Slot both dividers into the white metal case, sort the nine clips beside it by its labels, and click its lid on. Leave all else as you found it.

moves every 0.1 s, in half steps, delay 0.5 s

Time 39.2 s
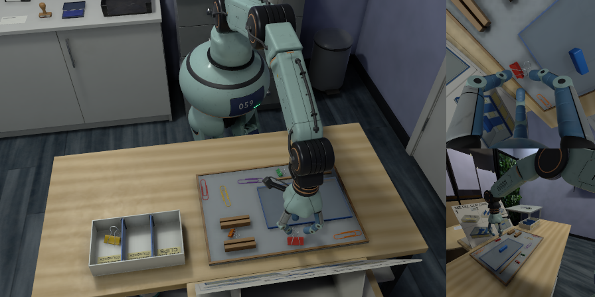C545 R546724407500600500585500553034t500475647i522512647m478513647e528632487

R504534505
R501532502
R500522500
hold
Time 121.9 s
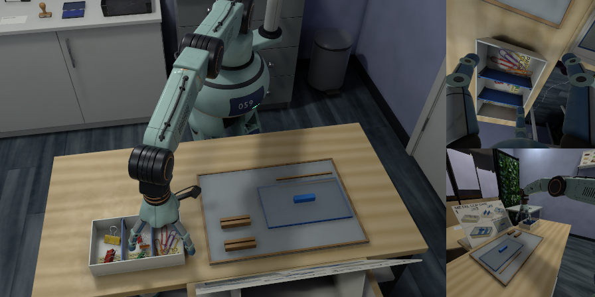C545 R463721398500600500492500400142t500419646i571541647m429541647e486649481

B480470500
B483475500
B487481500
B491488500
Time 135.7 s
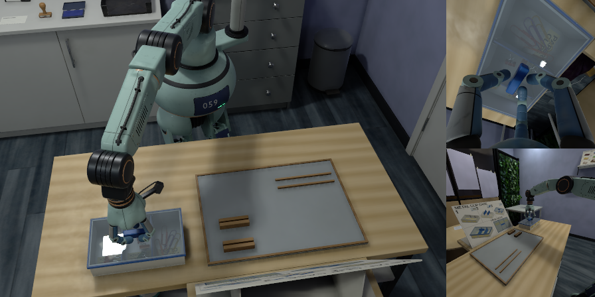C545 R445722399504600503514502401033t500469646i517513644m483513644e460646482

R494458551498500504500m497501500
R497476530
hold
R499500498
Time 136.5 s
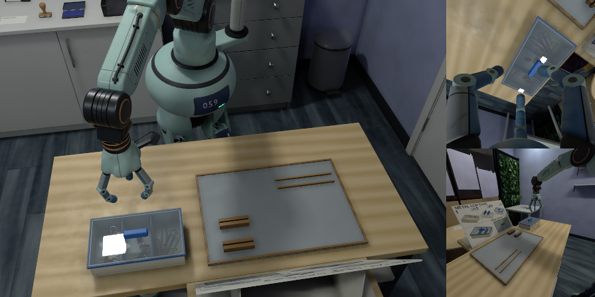C545 R443697414500600499514499401066t500459646i535521647m465520646e463614497

hold
hold
hold
hold
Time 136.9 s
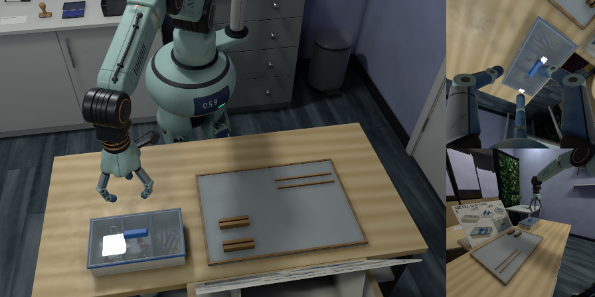C545 R443697414500600500514500401066t500459646i536521647m465520647e463614497

hold
hold
hold
hold
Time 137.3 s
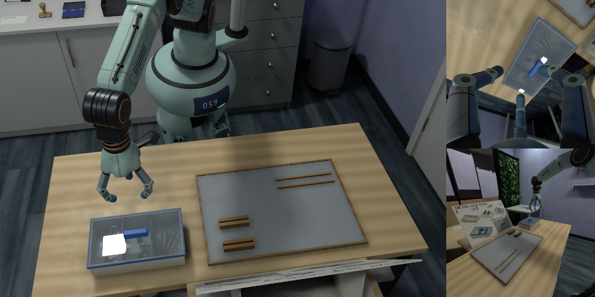C545 R443697414500600500514500401066t500459646i536521647m465520647e463614496

hold
hold
hold
hold
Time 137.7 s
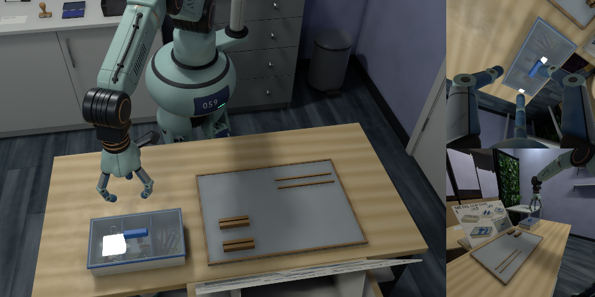C545 R443697414500600500514500401066t500459646i536521647m465520647e463614496

done
